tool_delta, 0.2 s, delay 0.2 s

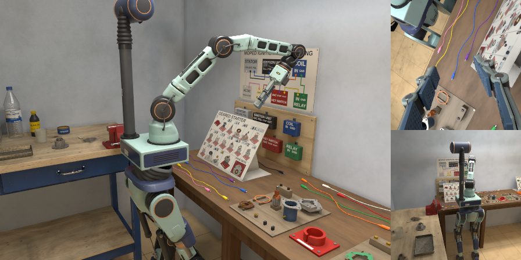R 293 228 1383, -56 83 -7, 29 28 92, 60. Base. Camera 599, 0 25 97, 100 0 0

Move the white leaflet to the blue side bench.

R526555517485514532500 B500500500
